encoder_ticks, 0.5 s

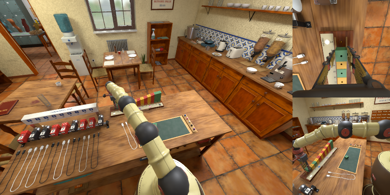R joints 5 68 10 33 -1 69 107, 871 -78 82, 0 -1 -100, 93 -37 1, 39. Torso joints 250. Base. Camera 49 140 946, 57 -45 -69, -61 -79 0
2107,2818,2161,2424,2042,2830,3266,39,250,0,0,2048

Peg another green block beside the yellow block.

2110,2816,2168,2431,2041,2820,3269,0,250,0,0,2048
